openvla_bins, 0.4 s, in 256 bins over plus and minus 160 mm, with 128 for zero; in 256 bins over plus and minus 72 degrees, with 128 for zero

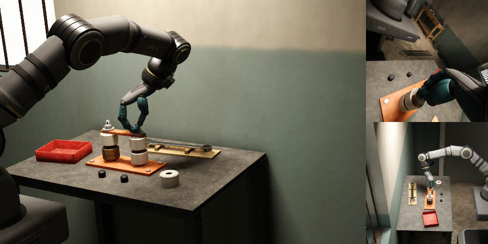R -114 14 1434, 7 95 29, -99 4 10, 0, tips 23 39 100, 19 48 103, 5 54 106. Base. Camera 1319, -6 -96 -28

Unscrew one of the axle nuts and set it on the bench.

128 128 128 125 80 114 0 128 128 128 128 128 128 128 128 128 128 128 128
